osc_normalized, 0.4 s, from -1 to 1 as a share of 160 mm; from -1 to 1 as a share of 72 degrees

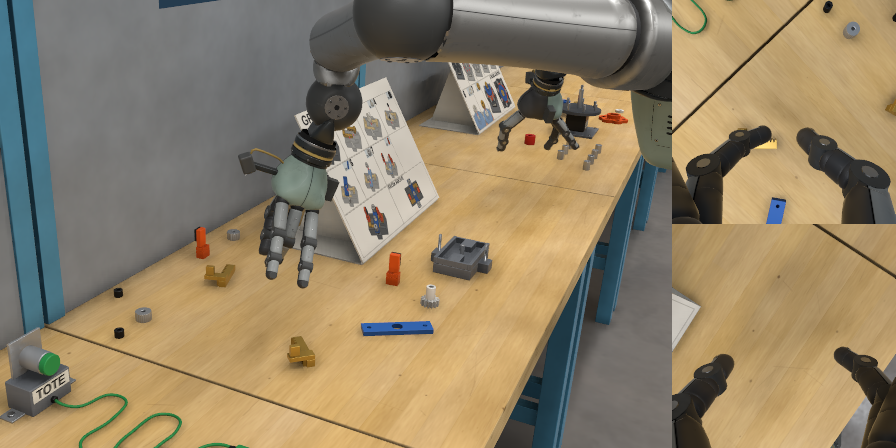R 498 -347 155, 30 -25 -92, -63 -77 0, 90, tips 0 -55 145, 23 103 129, 0 53 147, -23 103 129. L 498 452 156, 23 29 -93, 82 -57 3, 22, tips 0 21 144, 23 -102 129, 0 -19 146, -23 -102 129. Base. Camera -223 1203 619, 58 -72 -37, -77 -64 4

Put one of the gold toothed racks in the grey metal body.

[0.000, 0.000, 0.000, 0.000, 0.000, 0.000, -0.42, 0.000, 0.000, 0.000, 0.000, 0.000, 0.000, 0.000, 0.000, 0.000, 0.000, 0.000, 0.000, 0.011, 0.017, -0.002, 0.036, 0.011, -0.051, 0.65, 0.000, 0.000, 0.000, 0.000, 0.000, 0.000, 0.000, 0.000, 0.000, 0.000, 0.000, 0.000, 0.000, 0.000, 0.000]
